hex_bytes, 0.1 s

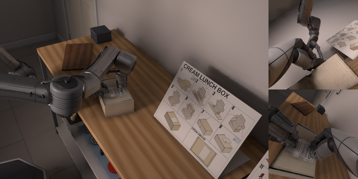R -62 814 1093, 0 100 0, -15 0 99, 10, tips 16 37 135, 25 63 136, 7 64 136, -11 64 132. L -136 819 1067, 86 38 35, -38 92 -6, 0, tips 17 -43 134, 25 -55 136, 7 -57 135, -12 -51 131. Base. Camera 920, 0 60 80, 100 0 0

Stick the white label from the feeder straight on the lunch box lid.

7FB7FF801800800800E818008008008008008008008008008008008008077FC80B800800800FFF800800800800800800800800800800800800800800800
